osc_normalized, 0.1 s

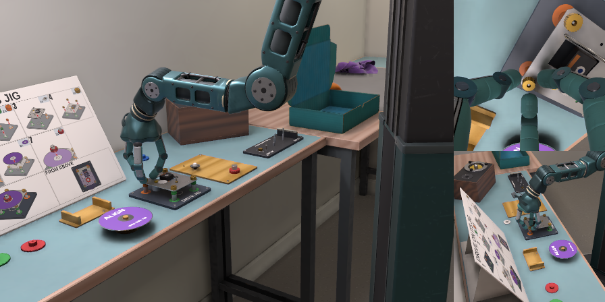R 479 -160 53, 0 0 -100, -85 52 0, 20, tips 0 -18 152, 16 9 152, -16 9 152. Base. Camera 177 1090 543, 8 -94 -32, -100 -7 -3

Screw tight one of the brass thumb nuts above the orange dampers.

[0.000, 0.000, 0.000, 0.000, 0.000, 0.000, 0.72, 0.000, 0.000, 0.000, 0.000, 0.000, 0.000, 0.000, 0.000, 0.000, 0.000, 0.000, 0.000]
